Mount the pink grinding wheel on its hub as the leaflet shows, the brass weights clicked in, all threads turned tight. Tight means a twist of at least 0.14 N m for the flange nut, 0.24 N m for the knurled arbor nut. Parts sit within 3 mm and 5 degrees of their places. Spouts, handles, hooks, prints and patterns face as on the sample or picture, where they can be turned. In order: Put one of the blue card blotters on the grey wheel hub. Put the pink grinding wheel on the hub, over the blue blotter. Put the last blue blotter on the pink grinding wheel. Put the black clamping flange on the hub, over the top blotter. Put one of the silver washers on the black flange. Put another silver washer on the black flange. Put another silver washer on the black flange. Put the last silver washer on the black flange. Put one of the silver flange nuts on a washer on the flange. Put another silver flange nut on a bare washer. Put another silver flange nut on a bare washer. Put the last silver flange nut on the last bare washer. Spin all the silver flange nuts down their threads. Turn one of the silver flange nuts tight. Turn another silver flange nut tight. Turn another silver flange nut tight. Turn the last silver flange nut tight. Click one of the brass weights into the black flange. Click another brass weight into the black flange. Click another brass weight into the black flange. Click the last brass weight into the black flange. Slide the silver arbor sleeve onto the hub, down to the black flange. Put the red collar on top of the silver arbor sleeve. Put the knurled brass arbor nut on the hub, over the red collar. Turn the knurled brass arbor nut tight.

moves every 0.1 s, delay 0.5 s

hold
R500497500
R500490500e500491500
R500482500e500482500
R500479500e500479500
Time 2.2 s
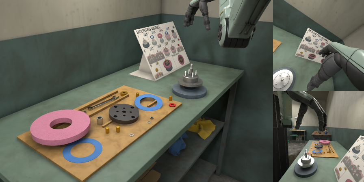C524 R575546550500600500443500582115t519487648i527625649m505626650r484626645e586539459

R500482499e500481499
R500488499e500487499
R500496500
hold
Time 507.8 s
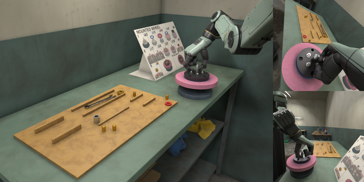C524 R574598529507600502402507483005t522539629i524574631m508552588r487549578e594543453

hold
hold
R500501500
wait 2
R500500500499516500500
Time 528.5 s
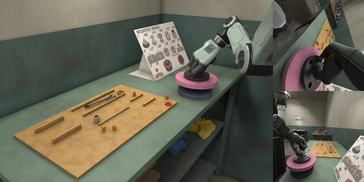C524 R572598516474587542425509435005t521538629i524573631m508553584r487549574e596555432

R500501501500507500500t501503498i501494497m500500498r500500498
R499501501500522500500t501504498m500500497r500500497
R499501501500533500500
R499501500501536500500t501505498i501493497m500500498r500500498
R499501501501536500500t501506498
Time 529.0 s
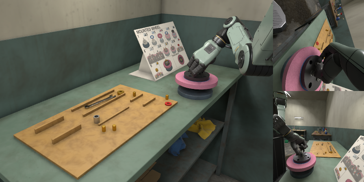C524 R572598516474587541425509435000t522542629i525568632m508553590r487548580e596555432

R499501501500536501500t501507497m500500498
R499501501501537501500i501492496r500501499
R498501501501536500500
R498501501501529500500t502509496
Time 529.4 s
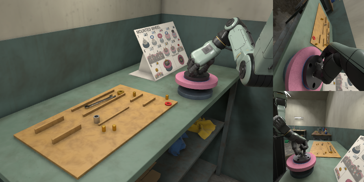C524 R572598517487588547409509459000t522542628i525568631m508553587r487549577e595561423

R499501501501516500500i502491495r500500499
hold
Rt503511495i502491495m500500499
R499501500
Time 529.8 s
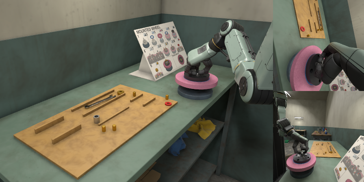C524 R573598517517587546402509520000t521541628i525567631m508553585r487549576e591568409

Rt501507497i501494497
R499501500500499500500t500501499i500499499m500500501
R499501499500493500500t500499500i500501500
R500501499500481500500
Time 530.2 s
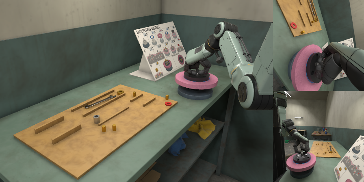C524 R573598517526587542408509539000t521541629i525567631m508553585r487549575e588570404

R501501499500470500500t501499500i500502500
R501501500500465500500t500499500
R502501500499462500500t500496500i499505500
R502501500499461500500t500496500
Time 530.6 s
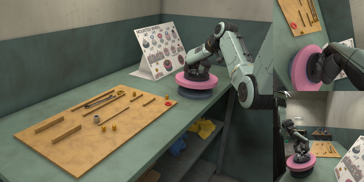C524 R573598517525587542408509537000t521540629i525567631m508553584r487549575e588570404

R502501500499460500500i499505501
R502501500499460500500t500501500
R501500500499473500500t500502500
R499501502499489500500t499502501i501500500
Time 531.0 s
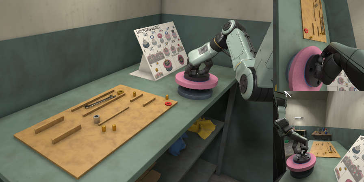C524 R572598517507587549400509499002t522539629i525568630m508553585r487549574e592567411

Ri500498500
hold
hold
Rt500499501i500499500
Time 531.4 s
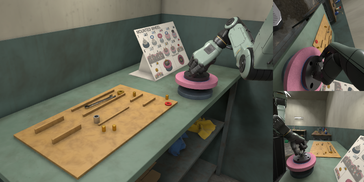C524 R572598516475587543422509438007t522537628i524574631m508553585r487549574e596557428

hold
hold
hold
Rt501503500i500496499m499500505r500499505
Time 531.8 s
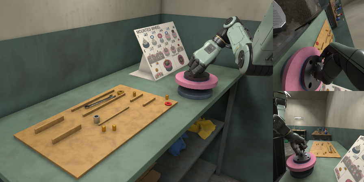C524 R572598516474587541425509434004t521539628i524572631m508553585r487549574e596555432

Rt501505500i501494499
Rt501505500
R500501500t501504500i500500499m500500501
Rt502508496i502491495m500500499r500500499
Rt503519488i504481487m500500496r500500497
R500501500500506500500i504480488r500500496
R500502500500521499500t503520488m500500496
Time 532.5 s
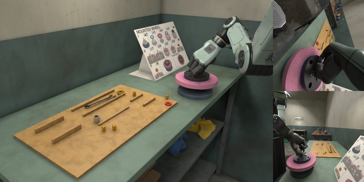C524 R572598516474587541425509434001t521541629i524569631m508553588r487548578e596555432

R499502500500533499500i504479487m500500496r500500497
R499502501501536500500t504521488r500500497
R498502501501537500500t504522486m500500496r500500497
R498502501500537500500i504478486r500501497
R498502501500536501500
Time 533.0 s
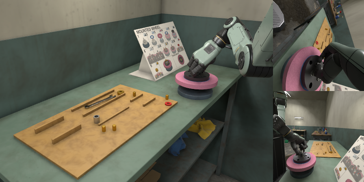C524 R572598517477587543420508440000t521543629i525569630m508553586r487548576e596555431

R498502501501536501500t505524485i505478485m500500498
R499502501501531500500t505525484i504478485r499501499
R499501501501518500500
Rt506526483i505477484r500501499
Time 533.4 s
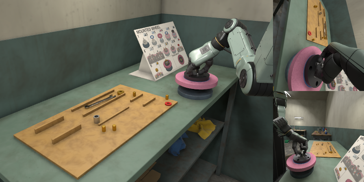C524 R572598517504587548401510491000t521543629i525568631m508553581r487548572e593565416

hold
Rt506527482i505476483m500501499r500501499
R500500500500500500500
hold
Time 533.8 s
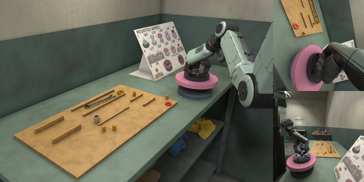C524 R573598517525587541408509537000t520542629i525567631m508553579r486550571e589570405

Rt507528481i506475482r500500499
hold
Rt505523486i504480487m500500499
R499501501t502508496i502492496m500500499
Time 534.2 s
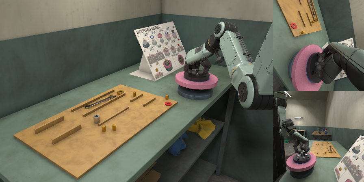C524 R573598517526587541408509539000t521542629i525567631m508553578r487551570e588570404

R499502501500497500500t500499500i500501500m500500501r500500501
R499502500500485500500m500500501
R500502499500472500500i499502500
R501502500500465500500t500499500
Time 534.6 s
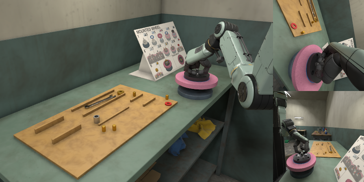C524 R573598517526587541408509539000t521542629i524567631m508554578r486551569e588570404

R501502500500461500500t500497500i499504500
R501501500500459500500t501495500i500507500m500500502r500499503
R502501500499458500500i499507500m500499506r500498506
R502501500499462500500t501500499i499506500m500500507r500498507
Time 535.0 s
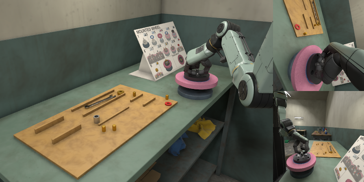C524 R573598517519587545403509524001t520541629i525568631m508554578r486551569e589569406

R501501499499477500500m500500507r500499506
R500501501t500502500i500500501m500499505r500499504
Ri500498500m500499504
Rt501501501i501497500m500500502
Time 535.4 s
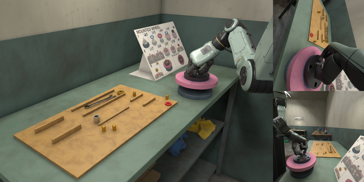C524 R572598517491587549407509465006t521537629i524572630m508554579r486550571e594564418

Ri500497500m500500502r500500501
Ri500498500m500500501
hold
hold
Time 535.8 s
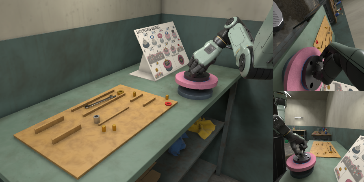C524 R572598516477587544420509440006t522539628i523577631m508552588r486548578e596557429

Rt500500501i500498500
Rt500503500i501495500
Rt500504500i501495500
Rt500504500i501495500
Rt500499500i500499500
Rt500502498i500496498m500500499r500500499
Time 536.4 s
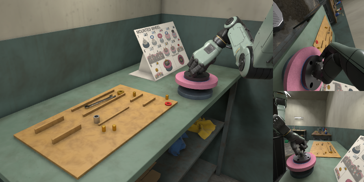C524 R572598516478587543420509440004t522540629i524574631m508552589r486548580e596556430

Rt501503498i501495498m500500498r500500498
Ri501496498
Rm500500498
Rt501504499i501495498m500500498r500501499
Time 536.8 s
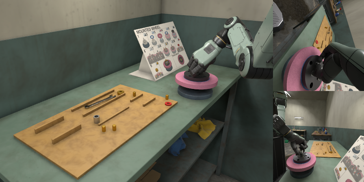C524 R572598516477587543420509440000t522542629i525570631m508552589r486548580e596556430

Rr500501498
Rt501505498i501494497
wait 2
Rt501507497i501492496m500500498r500500499
hold
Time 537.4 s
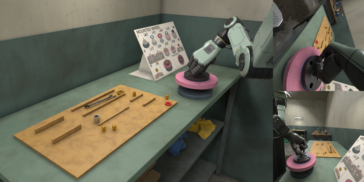C524 R572598516477587543420509440000t522542628i525569631m508552586r486549577e596556430

Rt501508497i501491495
hold
Rt502509496i502490494r500500499
hold
Rt502510496i502489494m500500499
hold
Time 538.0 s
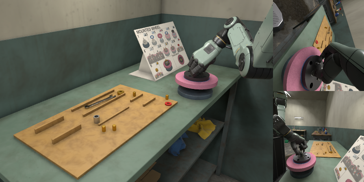C524 R572598516477587543420509440000t522543628i524569631m508552584r486549575e596556430

Rt502511495i503487493
hold
Rt502512494i503486492m500500499r500500499
hold
Rt501514493i501486491
hold
Rt501515492i500485491
hold
Rt502516491i501484490m500501499r500501499
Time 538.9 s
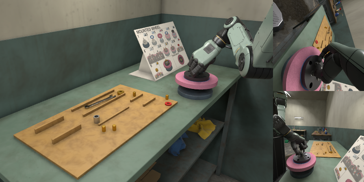C524 R572598517477587543420509440000t523543629i527569631m508552583r486549574e596556430

hold
Rt504517491i504483490
hold
Rt504518490i504482489m500500499r500500499
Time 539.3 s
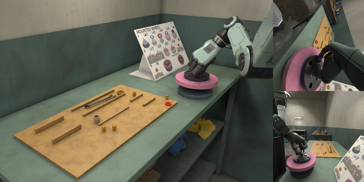C524 R572598516477587543420509440000t523543629i527568631m508552582r486549573e596556430

hold
Rt504519489i504481488
hold
Rt504520488i504480487m500500499r500500499
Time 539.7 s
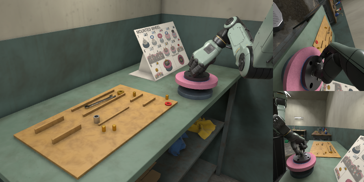C524 R572598516477587543420509440000t522543629i524569631m508553581r486550572e596556430

hold
R500502501500504500500t504521487i504479486
R499502501500516500500
R497502501500528500500t504523486i504478485m500500499
R497502501501533501500
R497502502501535501500
R497502502500535500500t505524485i505477484r500501499
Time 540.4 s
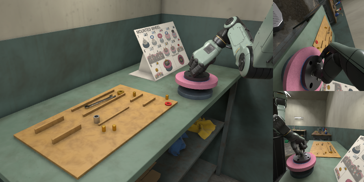C524 R572598516478587543420509441000t522543629i525569631m508553580r486550571e596556430

R497502502500535500500
R497502503501534500500t505526484m500500499
R497502503501531500500
R497502503501519501500t506527483i505476483r500500499
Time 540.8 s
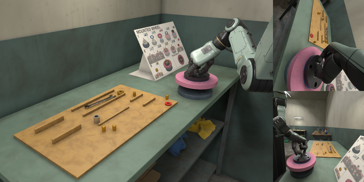C524 R572598517493587548405509471000t521543629i525568631m508553579r486550571e594563419

R498501502501507501500
Rt507528482i506476482
hold
Rt506529481i506475481m500501499
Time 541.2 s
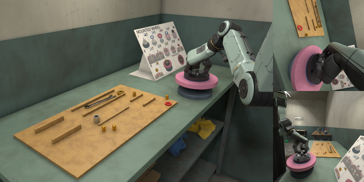C524 R573598517522587544405509528000t521542629i524568631m508553578r486551570e590569407

hold
R499501501500500500500t506530480i506474480r500500499
hold
Rt507531479i507473479m500500499
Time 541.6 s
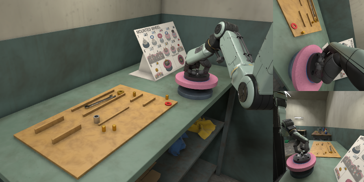C524 R573598517526587541408509539000t521542629i525568631m508553578r486551569e588570404

hold
Rt505526483i505477483
Rt502511495i502490495
R498502502501498500500t500499500i501500500m500500501
R498502501501487500500i500501500
R499502500500474501500t500499500i500502500
R500502501500467501500t500499500i499503500
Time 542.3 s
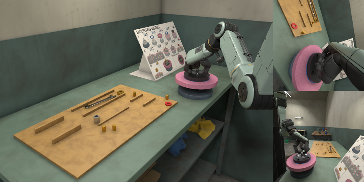C524 R573598517526587541408509538000t521542629i524568631m508554577r486551568e588570404

R501502501500463500500t500498500i499504500
R501502500499461500500t500496500i499506501
R501501499499460500500t501496500i500506501
R502501499499459500500t500498500i499505501
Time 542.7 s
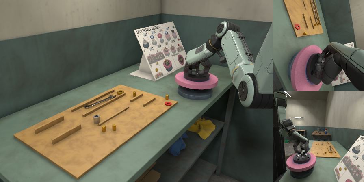C524 R573598517520587545403509525001t521540629i525568631m508554577r486551568e589570405

R502501500499466500500t500501500i499504501
R500501501500483500500
Ri500499500
Ri501498500
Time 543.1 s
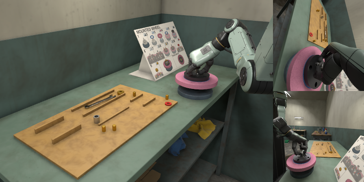C524 R572598517492587549406509468006t521537629i524571630m508554577r486551568e594564418

R499502501499500500500i500497500
Ri501498500
Rt501499501
hold
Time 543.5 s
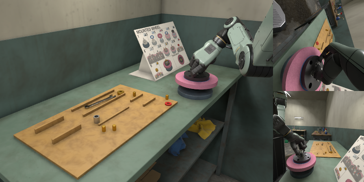C524 R572598516474587542424509435008t521538628i523576631m508554577r486551568e596555431

hold
Rt502503500i500496500m500498512r500497512
Rt501505500i500495500
Ri500495500
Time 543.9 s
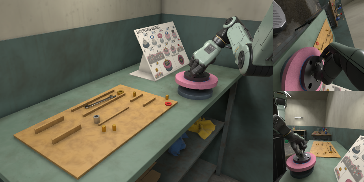C524 R571598516474587542425509435006t521538629i524573631m508554577r486551568e596555431

Rt501504500i500495500
Rt501503498i500496498
Rt502510494i502490494m500500498r500501498
Rt502507496i502493496m500500497r500500497
Rt502509496i502492496m500500497r500500497
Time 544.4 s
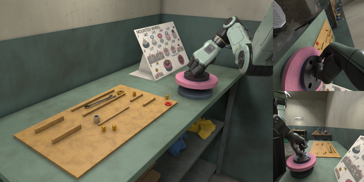C524 R571598516474587542425509435000t521541629i525569631m508552588r486548579e596555432

Ri502491495m500500497r500501497
Rt501510496
Ri501490495r500501498
Rt501511495i501489494m500500499
hold
